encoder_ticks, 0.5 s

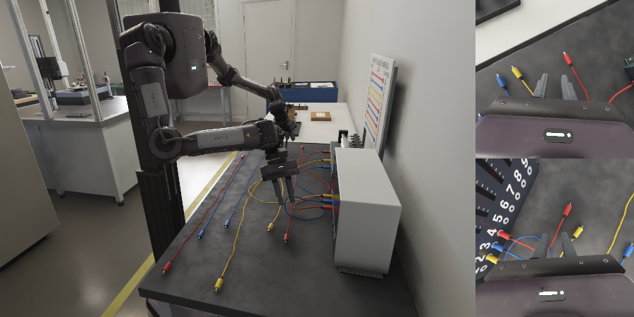R joints 17 25 -35 92 -55 -89 146, 490 -210 85, 29 -39 -87, -85 -52 -5, 27. L joints -2 57 -21 99 -46 -61 136, 431 440 72, 27 42 -87, 84 -54 1, 27. Torso joints 911. Base. Camera 574 -964 551, -28 88 -39, 96 28 -5
2244,2330,1655,3093,1422,1031,3707,27,2020,2698,1809,3176,1528,1349,3594,27,911,0,0,2048

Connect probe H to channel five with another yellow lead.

2145,2241,1812,3105,1486,908,3724,27,1908,2628,1971,3162,1427,1264,3766,27,910,0,0,2048
